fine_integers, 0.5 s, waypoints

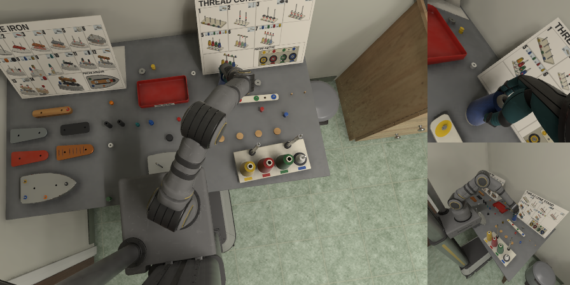R 505 -229 76, 0 0 -100, 98 21 0, 37, tips 13 14 105, 18 64 105, 3 63 106. Base. Camera 64 -116 1095, 19 -3 -98, -15 -99 0
50480,-22937,7590,-19723,-24420,-8,3697,1277,1395,10477,1759,6389,10548,335,6315,10555,0,0,0

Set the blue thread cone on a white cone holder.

48596,-25973,16083,-20261,-24004,-14,2129,1375,3163,10087,1759,5242,10350,410,5414,10368,1,-3,0
